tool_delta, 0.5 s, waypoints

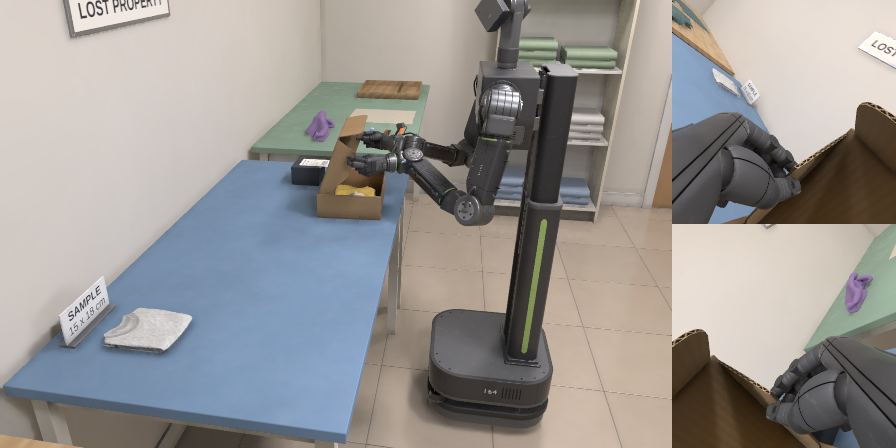R 75 612 2045, -98 -1 -18, -18 0 98, 0, tips 13 34 104, 19 46 105, 4 47 105, -9 36 47, -18 35 43. L 42 611 1809, -89 -1 45, 45 0 89, 2, tips 12 -35 104, 19 -49 106, 5 -51 103, -9 -36 47, -18 -35 43. Base. Camera 821, 0 42 91, 100 1 0

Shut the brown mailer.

R487495492502498501500t502518493i499491497m501488494r500499500l500500500 L486506493499499500498t501487495i497516494m500499500r500501500l500500500 B500500500
